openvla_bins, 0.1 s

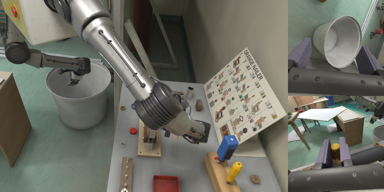R 42 91 920, -96 -24 15, 27 -64 72, 17. L -438 -119 1420, -65 26 71, -13 -96 23, 94. Base. Camera 891, 8 -74 -67

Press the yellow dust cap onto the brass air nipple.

128 130 129 128 128 128 1 128 128 128 128 128 128 255 128 128 128
